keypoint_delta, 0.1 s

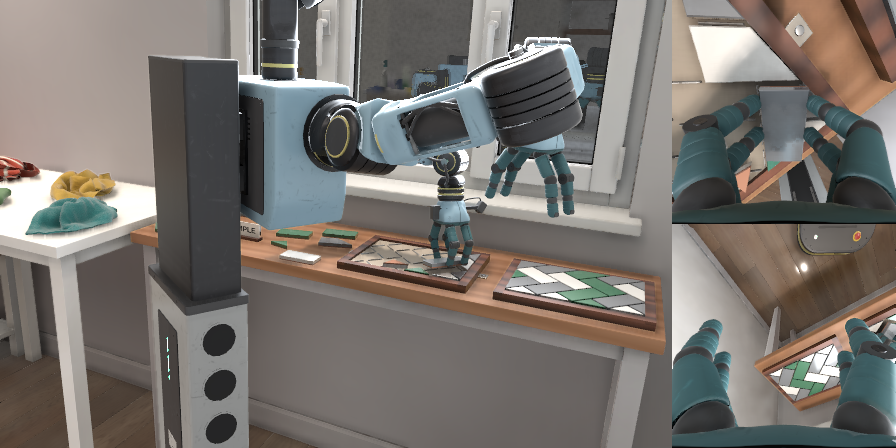R 323 231 967, 0 100 0, -53 0 85, 112, tips 19 -66 131, 19 66 131, -19 66 131, -19 -66 131. L 277 458 1309, 6 99 -14, 32 -16 -93, 39, tips 19 28 131, 19 -28 131, -19 -28 131, -19 28 131. Base. Camera 506, 1 28 96, 100 -3 0

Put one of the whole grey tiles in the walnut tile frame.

R500500500t500500500i500500500m500500500r500500500 L499510500495502514505497486t500491498i500513497m500514496r500486497 B500500500
